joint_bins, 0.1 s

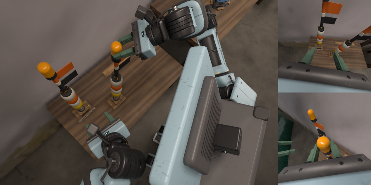R joints 143 43 -63 109 86 -79 -142, 533 -121 1220, 68 45 -58, 55 -83 1, 35. L joints 128 35 -52 123 77 -100 -124, 482 101 1127, 63 -31 -71, -44 -90 0, 60. Torso joints 328. Base. Camera 390 144 1698, 3 -33 -94, -89 -44 13

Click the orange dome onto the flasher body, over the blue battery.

127 128 128 129 127 129 129 0 128 128 128 128 128 128 128 140 128 128 128 128
